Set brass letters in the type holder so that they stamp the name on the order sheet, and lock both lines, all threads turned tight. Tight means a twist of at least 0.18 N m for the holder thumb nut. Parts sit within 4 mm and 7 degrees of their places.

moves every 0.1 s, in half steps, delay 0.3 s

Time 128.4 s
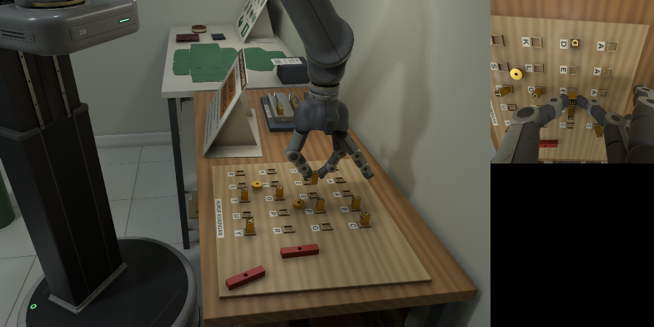C532 R542612438500600500600500510010t500483675i530610669m500515678r470610669e480466445

R487500606
R487500606
R487500606502502501500i500497501r500498501
R489500606i500496501
R487500606
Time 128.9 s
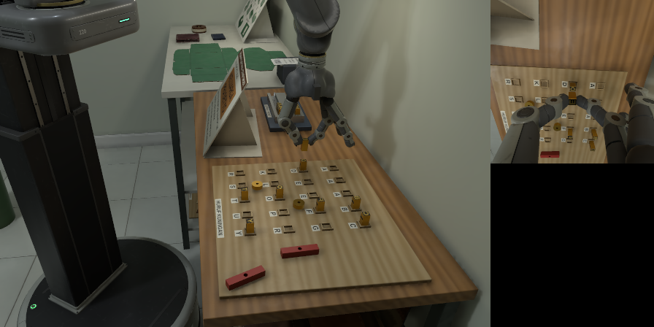C532 R539607465500600500600500510010t500483675i530600674m500515678r470602674e480458461

R486500607
R488498608
R489498606500500500500
R487500606
R487500606
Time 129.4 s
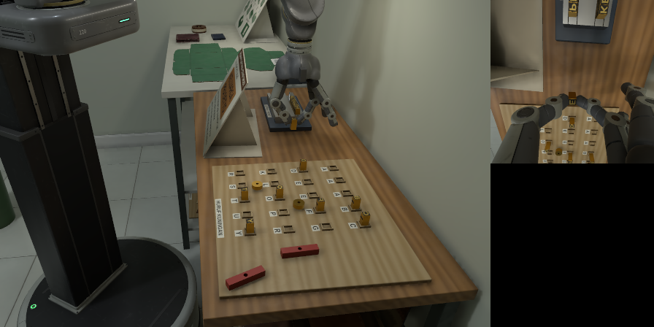C532 R535607495500600500600500509010t500483675i530595676m500515678r470600675e481457480

R487500606
R488500604
R488502595
R490502582
R494502557
